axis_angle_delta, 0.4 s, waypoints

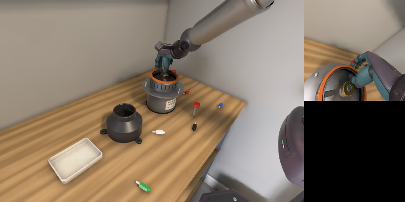R 648 -71 152, 17 -6 -98, 82 -54 17, 26, tips 16 27 122, 22 68 125, 4 68 125, -10 41 62, -21 38 59. Base. Camera 307 546 483, 42 -70 -58, -82 -56 8

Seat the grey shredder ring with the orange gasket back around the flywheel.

position: -0.1 0.1 -0.1; rotation: -0.27 0.94 0.22 0.3; gripper: 4.2; thumb: -0.1 -1.7 0.4; index: 0.1 0.0 0.0; middle: 0.2 0.0 0.0; ring: 0.0 0.0 0.3; little: 0.0 0.1 0.0
base: 0.0 0.0 0.0
